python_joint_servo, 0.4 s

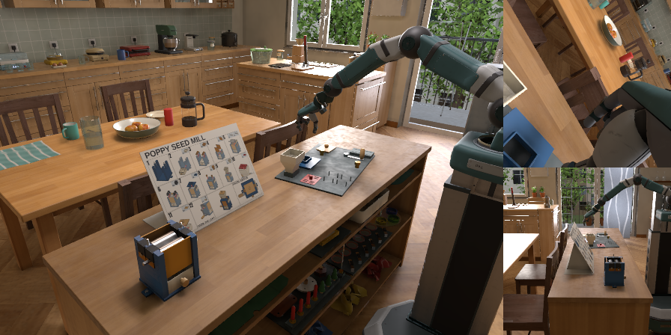R joints 99 57 71 13 -23, -51 -716 978, -24 -3 -97, 16 -99 -1, 35, tips 15 13 124, 15 81 126, 7 43 74. Torso joints 739. Base. Camera 1236 86 1474, -68 -60 -42, -66 75 1
arm.servo_j([1.726, 0.997, 1.242, 0.224, -0.398])
arm.gripper.move(0.035)
arm.move_thumb(0.015, 0.013, 0.124)
arm.move_index(0.015, 0.081, 0.126)
arm.move_middle(0.007, 0.043, 0.074)
torso.move(0.739)
base.move(0.000, 0.000, 0.000)

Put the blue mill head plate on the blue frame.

arm.servo_j([1.724, 1.139, 1.196, 0.122, -0.398])
arm.move_thumb(0.015, 0.012, 0.124)
arm.move_middle(0.007, 0.043, 0.073)
